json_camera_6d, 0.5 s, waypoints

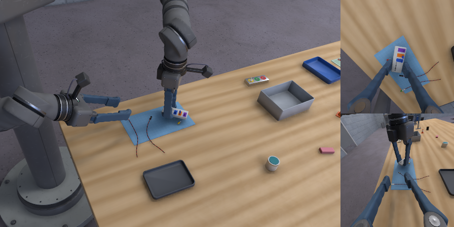R -142 -15 844, 67 0 74, 59 60 -54, 44. L -2 -15 938, -9 71 70, -24 66 -71, 31. Camera 683, 9 -71 -70
{"right": {"position": [-0.142, -0.015, 0.844], "rotation": [0.440, -0.802, -0.405, 0.594, 0.598, -0.538], "gripper": 0.044}, "left": {"position": [-0.002, -0.015, 0.938], "rotation": [0.966, 0.230, -0.116, -0.243, 0.663, -0.708], "gripper": 0.031}}

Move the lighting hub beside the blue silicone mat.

{"right": {"position": [-0.142, -0.015, 0.844], "rotation": [0.440, -0.802, -0.404, 0.594, 0.598, -0.538], "gripper": 0.044}, "left": {"position": [-0.021, -0.024, 0.945], "rotation": [0.980, -0.067, 0.189, 0.181, 0.702, -0.689], "gripper": 0.022}}
